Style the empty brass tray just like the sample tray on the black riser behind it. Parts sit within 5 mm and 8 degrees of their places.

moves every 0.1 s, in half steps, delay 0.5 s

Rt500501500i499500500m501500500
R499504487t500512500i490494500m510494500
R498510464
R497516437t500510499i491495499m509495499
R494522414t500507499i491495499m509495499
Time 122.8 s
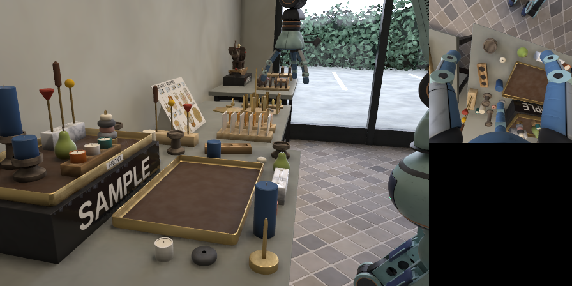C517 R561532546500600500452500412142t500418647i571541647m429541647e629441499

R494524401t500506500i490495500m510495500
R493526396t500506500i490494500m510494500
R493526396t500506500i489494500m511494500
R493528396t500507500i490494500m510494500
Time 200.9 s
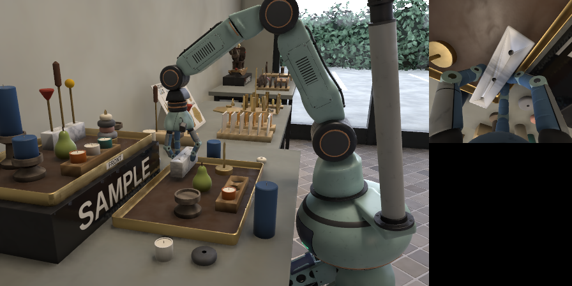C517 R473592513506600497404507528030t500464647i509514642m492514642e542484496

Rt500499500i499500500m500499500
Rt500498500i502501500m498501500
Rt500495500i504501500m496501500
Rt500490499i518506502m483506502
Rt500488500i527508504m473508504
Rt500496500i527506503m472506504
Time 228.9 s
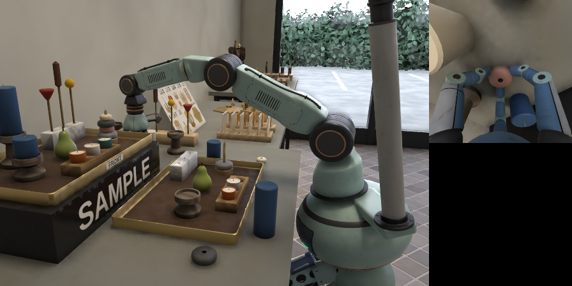C517 R429602558501600501503501400039t500473646i524513646m476513646e506525521

R586460453
R588464449
R591464448
R591466448
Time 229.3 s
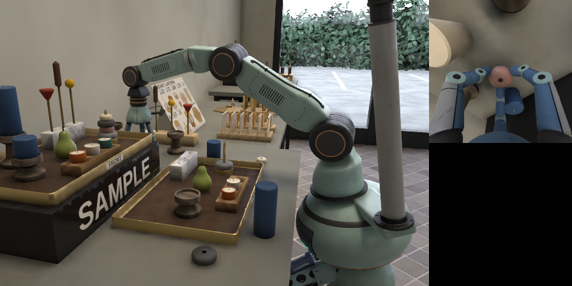C517 R435594554500600501503501400039t500473646i524513646m476514646e510517519

R590466450
R587466451
R588466449
R588466449
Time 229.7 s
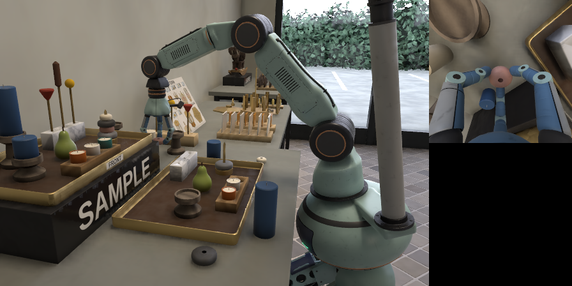C517 R453585544500600501503501400039t500473646i524513646m476514646e526497509

R590466450
R588466449
R590466450
R587476451
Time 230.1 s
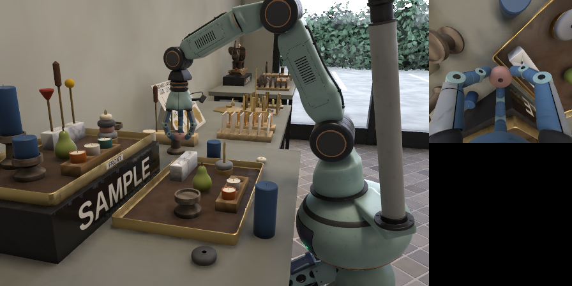C517 R473578533500600501503501400039t500473646i524513646m476514646e544483500

R579488454
R553510469
R527526484
R507522494
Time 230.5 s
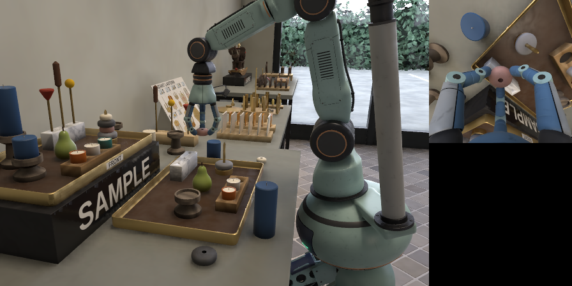C517 R492571522500600501503501400039t500473646i524513646m476514646e564476491

hold
hold
hold
hold
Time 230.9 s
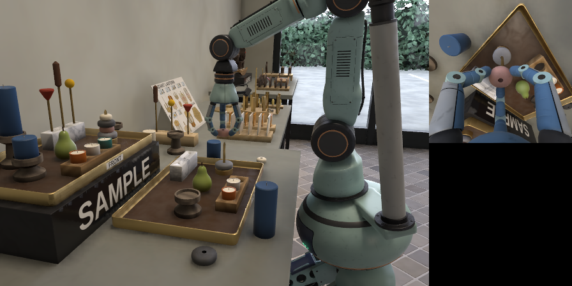C517 R507570514500600501503501400039t500473646i524513646m476514646e581474485

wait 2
R499506502
R499512502499500502500
R500516500
R500514500
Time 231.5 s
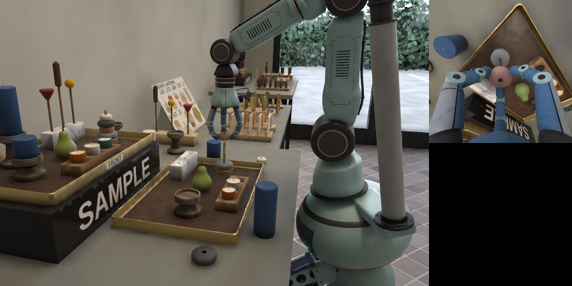C517 R507572514501600501503501400039t500473646i524513646m476514646e581474485

R500518500i486494495
R500524500
R500538500
R498550499
R498556499
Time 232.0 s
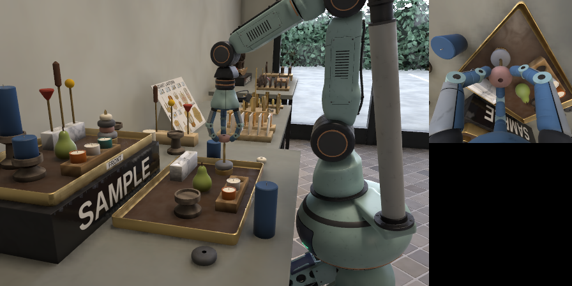C517 R507575514500600500503500400039t500473646i524513646m476514646e580474485

R500554500
R500540500
R500522500
R500508500
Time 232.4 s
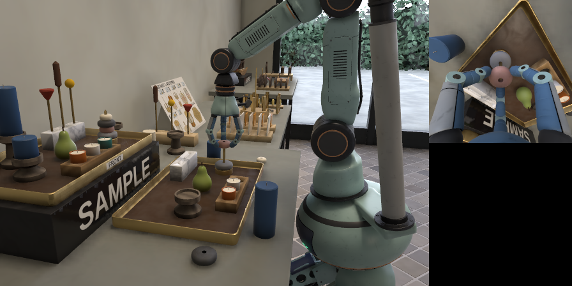C517 R507580514500600500503500400039t500473646i524514646m476514647e578474486

hold
R500502500
hold
hold
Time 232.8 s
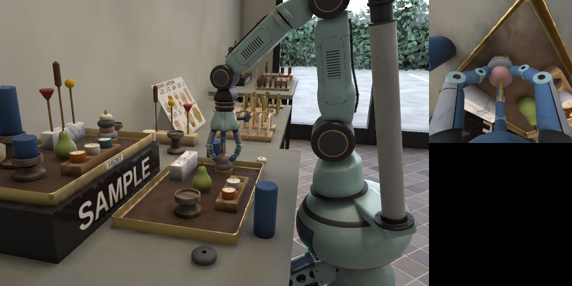C517 R507591514500600500503500400039t500473646i524514647m476514646e571475489

hold
R502502501
R504502502
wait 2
R503502499
hold
Ri486493494m515494494
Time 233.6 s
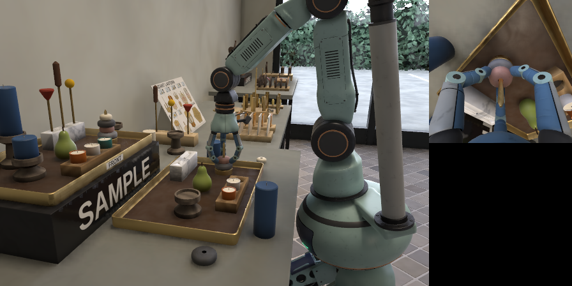C517 R507592514500600500503500400039t500473646i524514646m476514646e570475489

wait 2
Rt500504499i493497498m508497498
Rt500499500i500500501m500499500
Rt500498500i502501500m498501500
Rt500496500i504502500m497502500
Rt500496500m497502500
Ri503502500
Ri503502500m498501500
Rt500499500
hold
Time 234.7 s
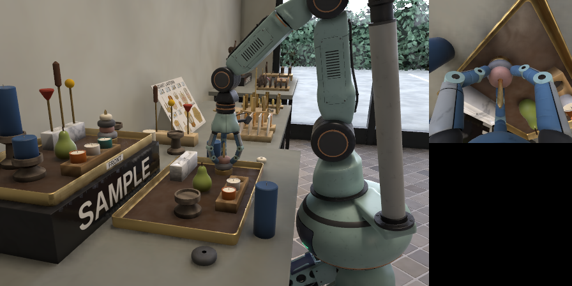C517 R508592514500600500503500400043t500471646i525514647m474515647e571475489

Rt500499501
hold
Rt500499500
hold
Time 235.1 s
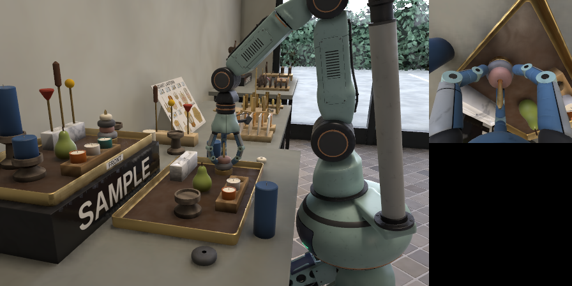C517 R508592514500600500503500400050t500467646i529517647m471516647e571475489

R500486500t500498500i502501500m498501500
R500462500t500498500
R499436502499502502500
R497410501498506504500
R497396503496508505500
R491390505495510507500
R485392509495512507500
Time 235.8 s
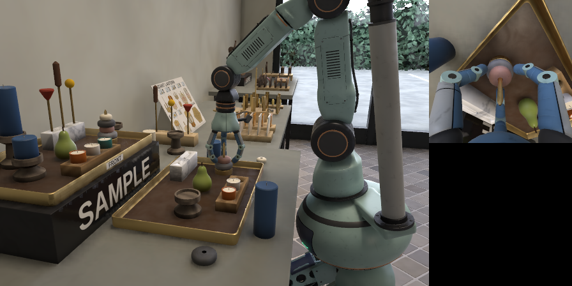C517 R508590514500600500503500400054t500465647i530518647m470517647e572475488

R479392513495514507500
R465400520496514509500
R451408526496514509500
R434428536495516511500
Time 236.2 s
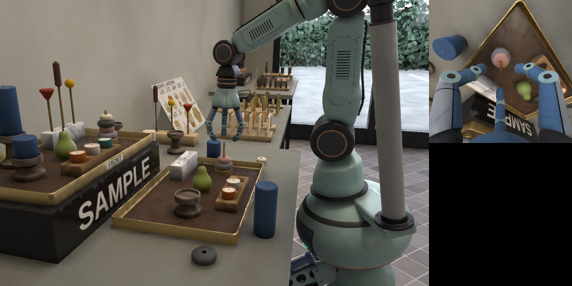C517 R507570514496600498498498400056t500464647i532518647m469518647e582474484

R417462544495516511500
R407496551495516511500
R407524553497516512500
R410540550498516514500
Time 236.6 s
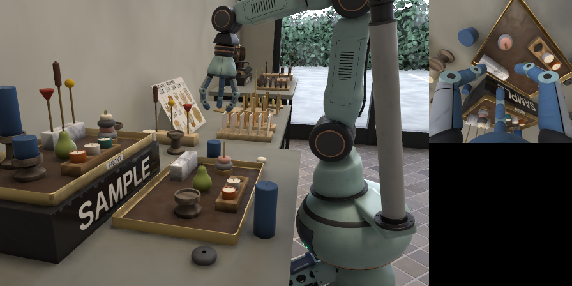C517 R501548518490599496489495401056t500464647i532518647m469518647e585474481

R413548549498518514500
R416550552498518514500
R416550557498518514500
R420550561500518515500
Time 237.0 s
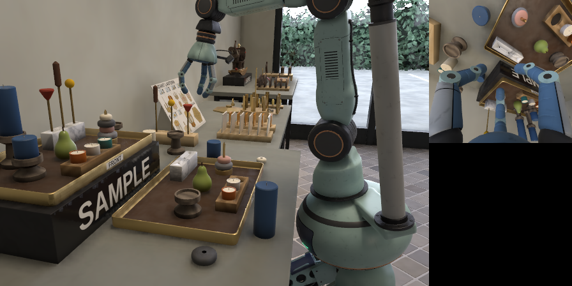C517 R483541527482598494477490403056t500464647i532518647m469518647e572475487

R423552564500518515500
R427552566500518515500
R429552571500518515500
R432552575500518515500
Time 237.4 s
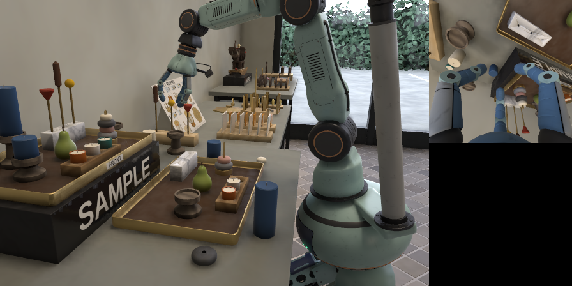C517 R464551538472596495466485407056t500464647i532518647m469518647e557478495

R437552579502518514500
R440550581502516514500
R439550583502516514500
R441550583501516512500
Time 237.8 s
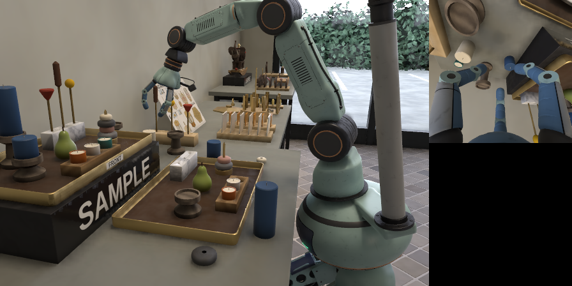C517 R447561552462593498456481412056t500464647i532518647m469518647e544484505

R444552582502514510500
R444552582504512511500
R445550580504512511500
R452540568502510510500
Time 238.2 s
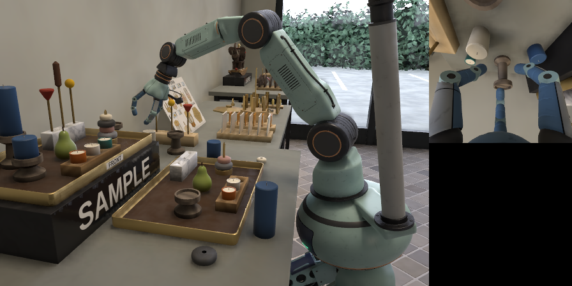C517 R434572569454589503448476418056t500464647i532518647m469518647e532494515

R464532552501508507500
R479520532
R492510514
hold
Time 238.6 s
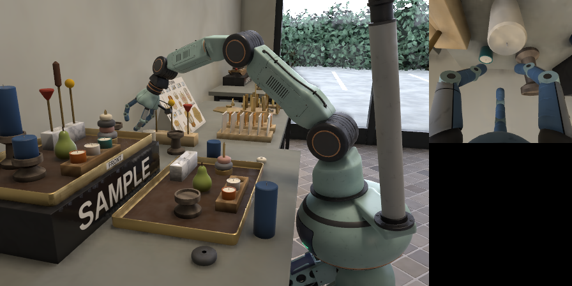C517 R421582587449585509442473423056t500464647i532518647m469518647e521508527

R498500499
hold
hold
hold
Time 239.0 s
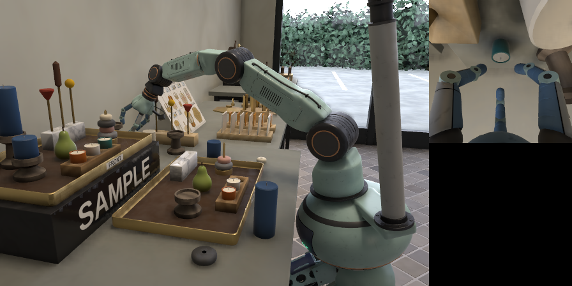C517 R415588596446583512439472426056t500464647i532518647m469518647e516521535

R498520499502500501500
R496542498504500502500
R496546498
R498534499
R501520498
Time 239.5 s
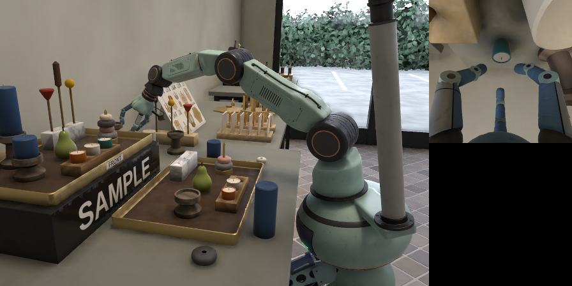C517 R414588596446583512439472426056t500464647i532518647m469518647e515521535

hold
hold
hold
Rt500506500i495497500m506497500
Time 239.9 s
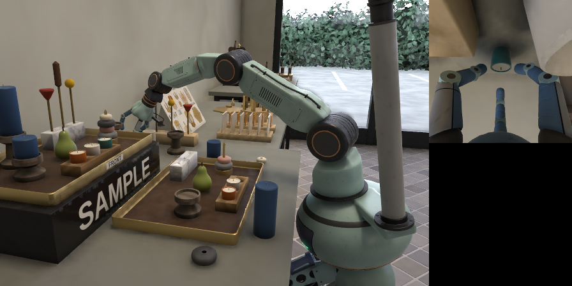C517 R414595596445583514440472425056t500464647i532518647m469518647e514523535

Rt500501500i498499500m503499500
Rt500506499i492495498m509495498
Rt500505500i495497500m505497500
hold
Rt500501501i497498501m502499501
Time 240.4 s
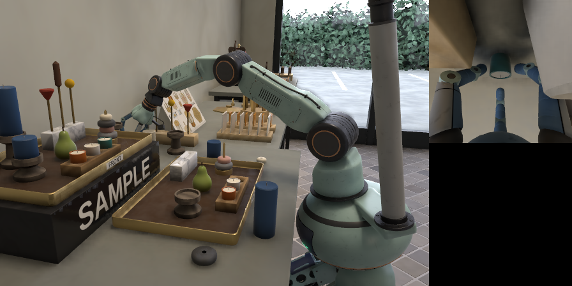C517 R414597596445583514440472425056t500464647i532518647m469518647e514523535

Rt500503499i495497498m505497498
Rt500509496i488493494m512493494
Rt500514494i483490491m516491491
Ri486489493m512493494
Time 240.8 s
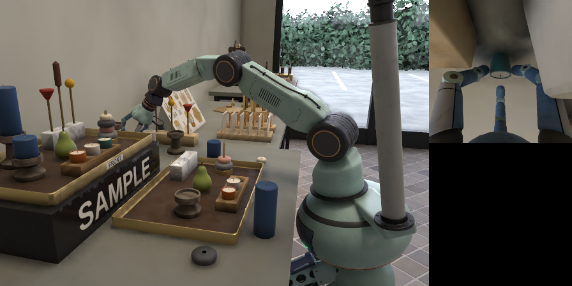C517 R414597596445583514440472425042t500470646i525515646m476514646e514523535

Rt500514495i488486494m507496497
Ri490484494m502499500
Rt500509497i495486497m497502503
R502496501i495486496
